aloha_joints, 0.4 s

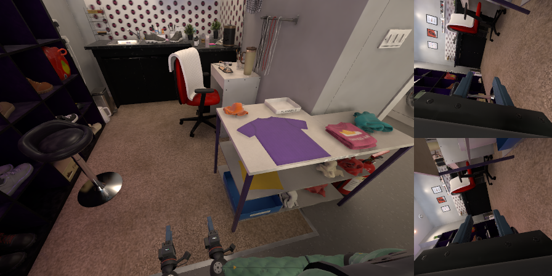R joints 5 39 -76 111 -72 -74 14, 456 -98 453, 99 0 -14, -14 0 -99, 46. L joints 6 40 -78 111 -71 -75 15, 456 113 453, 99 0 -14, -14 0 -99, 45. Torso joints 546. Base. Head -12 40. Camera 138 -15 1315, 75 -16 -64, -21 -98 0
[0.113, 0.701, -1.359, 1.939, -1.242, -1.301, 0.265, 0.41, 0.093, 0.673, -1.335, 1.929, -1.256, -1.288, 0.246, 0.42, 0.546, 0.000, 0.000, 0.000, -0.207, 0.697]

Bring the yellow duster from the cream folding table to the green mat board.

[0.113, 0.701, -1.359, 1.938, -1.242, -1.301, 0.266, 0.41, 0.093, 0.672, -1.335, 1.929, -1.256, -1.288, 0.246, 0.42, 0.546, 0.004, -0.087, 0.000, -0.204, 0.696]
